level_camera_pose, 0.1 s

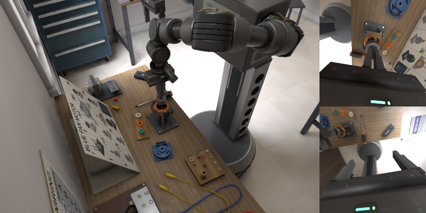R -48 519 949, 0 100 0, -53 0 85, 110. L -30 710 730, 0 100 0, -91 0 -42, 7. Base. Camera 895, -4 74 68, 100 5 0
R488630487500600500447500585110 L492677433500600500409500458007 B500500500

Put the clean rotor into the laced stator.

L493678432500600500409500458006
